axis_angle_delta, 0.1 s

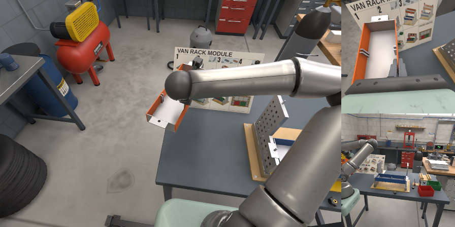R 477 139 230, 66 -20 -73, -29 -96 0, 3. Base. Camera 8 161 682, 62 9 -78, 14 -99 0

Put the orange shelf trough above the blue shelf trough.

position: 1.4 -4.2 3.4; rotation: 0.06 -0.03 -1.00 6.1; gripper: 0.0
base: 0.0 0.0 0.0
